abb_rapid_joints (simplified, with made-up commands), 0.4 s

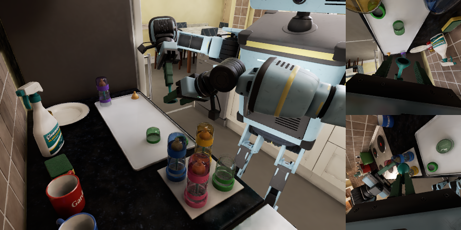R joints 121 79 -84 126 -72 58 -106, 432 -250 260, 42 57 -70, -27 -66 -70, 9. L joints 112 9 -87 90 -81 41 146, 461 -191 221, 7 -79 -61, 90 -21 37, 58. Torso joints 473. Base. Camera 881 215 516, -61 -60 -52, -71 71 1
T_ROB_R: MoveAbsJ [120.8,79.3,-84.0,126.3,-72.3,58.5,-105.8], v10, fine, tool0;
T_ROB_R: g_MoveTo 9.1;
T_ROB_L: MoveAbsJ [111.8,8.7,-87.5,89.8,-81.3,40.6,146.3], v10, fine, tool0;
T_ROB_L: g_MoveTo 57.8;
Set_torso [472.6];
Set_base [0.0,0.0,0.0];

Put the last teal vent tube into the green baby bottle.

T_ROB_R: MoveAbsJ [120.8,79.2,-84.0,126.3,-72.3,58.4,-105.8], v10, fine, tool0;
T_ROB_R: g_MoveTo 7.8;
T_ROB_L: MoveAbsJ [110.2,5.9,-88.5,86.8,-82.4,39.3,145.6], v80, fine, tool0;
